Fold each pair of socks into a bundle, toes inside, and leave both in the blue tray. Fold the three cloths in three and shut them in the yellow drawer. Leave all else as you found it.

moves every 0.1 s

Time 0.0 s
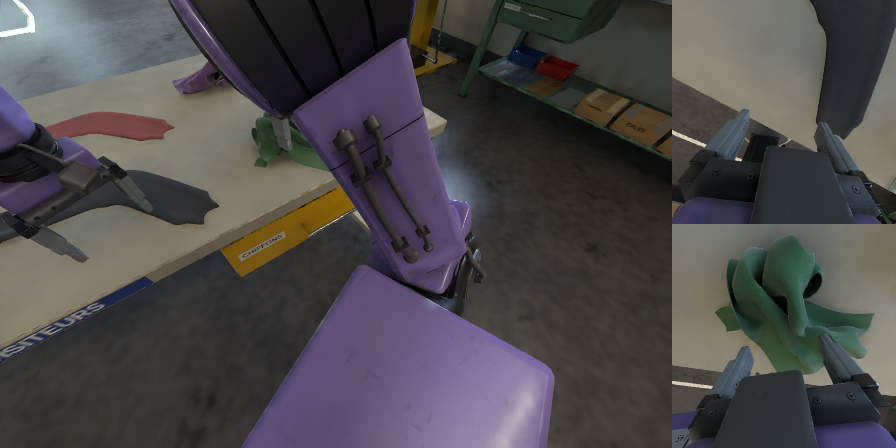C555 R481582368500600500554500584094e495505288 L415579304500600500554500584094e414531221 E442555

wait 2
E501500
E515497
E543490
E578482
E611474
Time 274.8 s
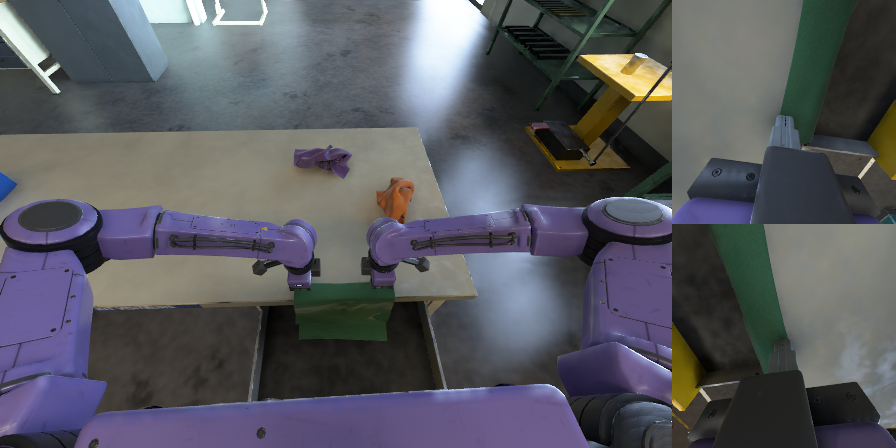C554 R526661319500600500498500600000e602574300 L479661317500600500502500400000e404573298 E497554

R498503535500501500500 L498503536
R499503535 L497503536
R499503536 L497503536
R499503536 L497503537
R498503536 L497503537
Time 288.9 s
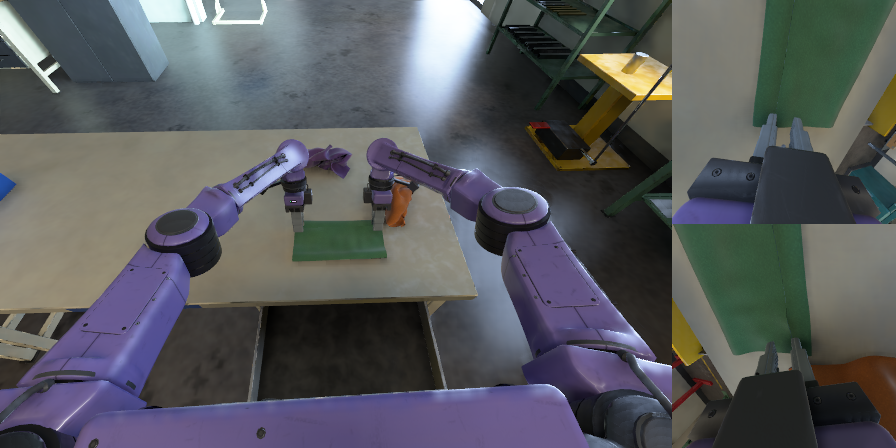C554 R531657362501594465498535594022e570581311 L472657360501594465502465406022e439586304 E497554

R500500500500500500500
R501499501 L500500501
R502496506 L499497507
R503491511501500500500 L498492512501500500500
R501483512505500500500 L499483513505500501500
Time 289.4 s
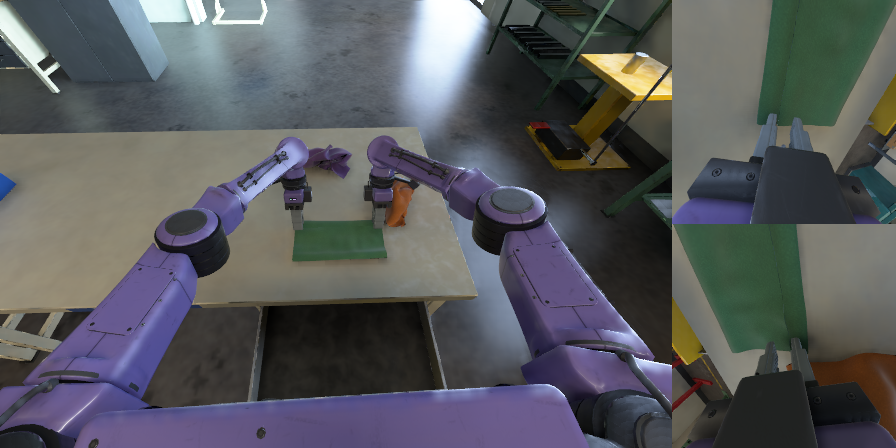C554 R531656363501594465498535594022e569581311 L471656362501594465503465406022e443586304 E497554

R499476510509500500500 L501475510509500501500
R496474502513500500500e532479497 L503474502513500501500e445485502
R494478489515500500500 L505479489516500500500
R493486479515500501500 L508486478516500500500
R493492473514500501500 L509492473514500500500
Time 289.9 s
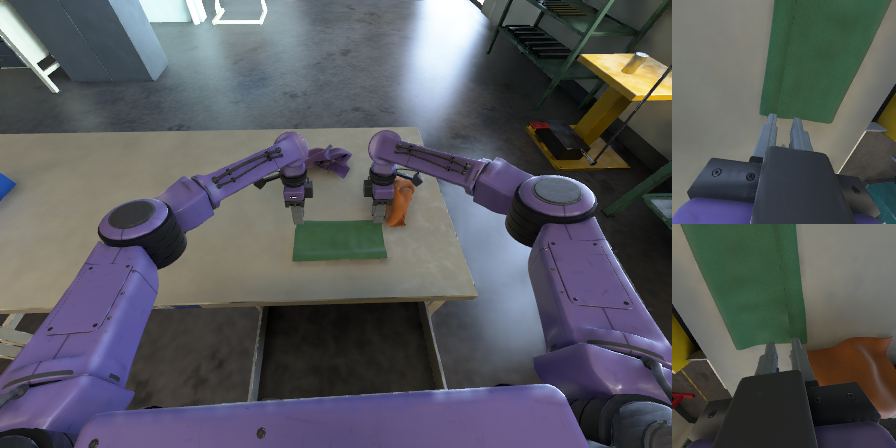C554 R530648362501598482498518598022e580574310 L473648361500599483503483402022e426580304 E497554

R494496475510500501500 L508496475510500500500
L505499483
L502500491
hold
hold
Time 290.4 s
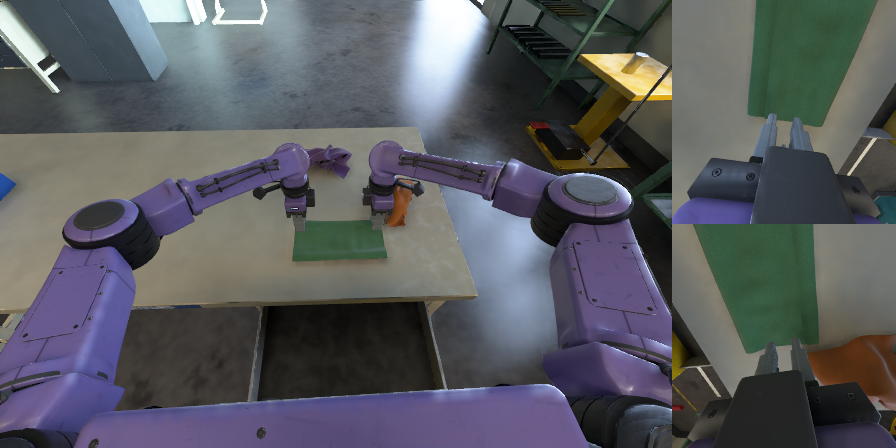C554 R528647357500599489498511599022e587571307 L475647355500599490503490401022e417578302 E497554

R500500499
hold
hold
R499503491503500500495 L502503490503500500495
R498507481506500500500e516501493 L504507481505500500500e482502493
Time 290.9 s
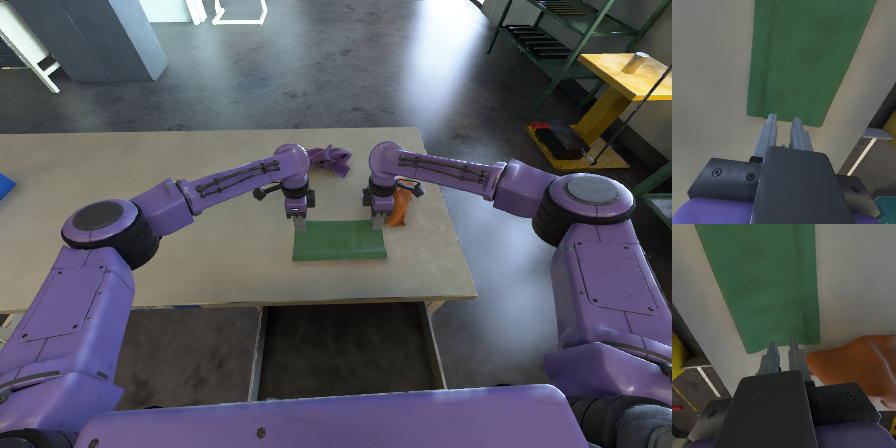C554 R528648355500599490498510599017e587571307 L475648354500600490503490400016e416578302 E497554

R497512474508500500495 L505511473507500499500e477505491
R496515472509500501500 L505514472508500499495e477507490
R496520474507499501497 L505519474507500499500
R497523478505499500500 L504522479505500500497
R498519485503500500497 L503519485
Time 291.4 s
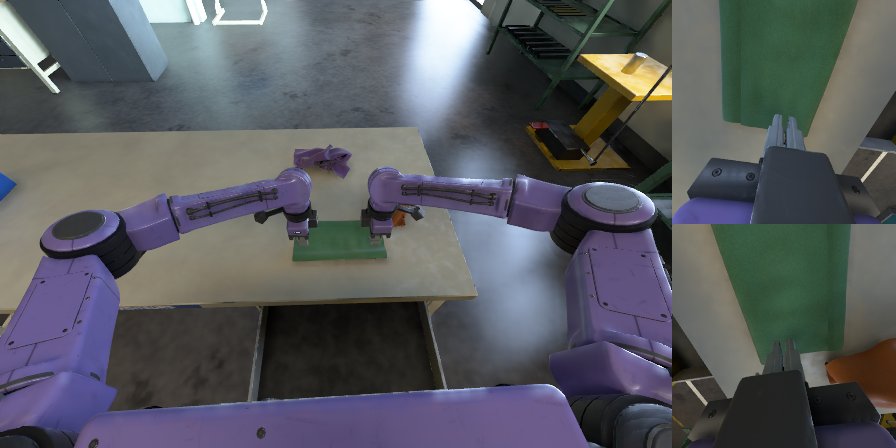C554 R527654346500600500497500600000e594572304 L477654345500600500503500400007e409581299 E497554

L501512492501500500497
L501505496
hold
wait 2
R500501500 L500501500
R500505500 L500505500
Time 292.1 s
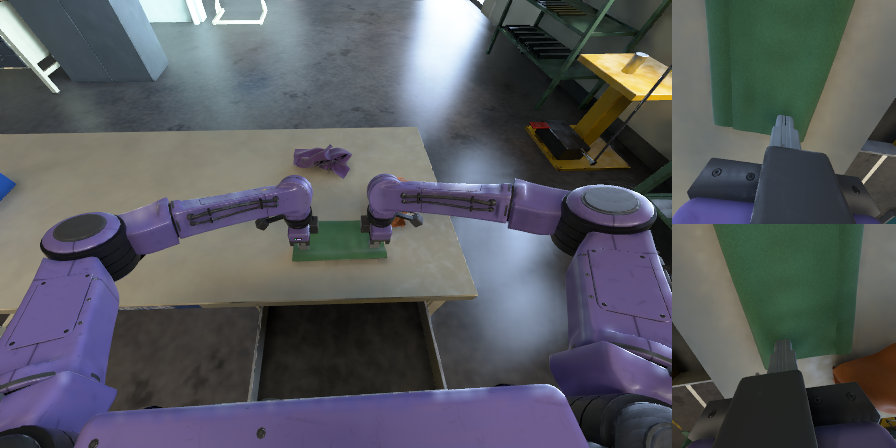C554 R527656345500600501498499600000e595573304 L477656343500600500503500400000e408582299 E497554

R500510500499500500500 L499509500
R500513500 L499512500500501501500
R500513500 L499512501
R500510500 L500510500
R500507500 L500507500500500500500
